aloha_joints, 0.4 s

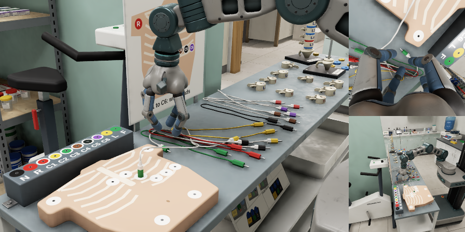R joints 80 -98 56 53 5 67 25, 603 -6 77, 7 -1 -100, 98 -18 7, 96, tips 0 -47 158, 18 0 157, 0 68 157, -18 0 157. Torso joints 548. Base. Camera 35 651 459, 58 -72 -39, -78 -63 0
[1.392, -1.718, 0.974, 0.929, 0.083, 1.171, 0.430, 0.60, 0.000, -0.047, 0.158, 0.018, 0.000, 0.157, 0.000, 0.068, 0.157, -0.018, 0.000, 0.157, 0.548, 0.000, 0.000, 0.000]

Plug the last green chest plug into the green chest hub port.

[1.350, -1.676, 1.038, 0.917, 0.092, 1.115, 0.424, 0.60, 0.000, -0.047, 0.158, 0.018, 0.000, 0.157, 0.000, 0.069, 0.157, -0.018, 0.000, 0.157, 0.548, 0.000, 0.000, 0.000]
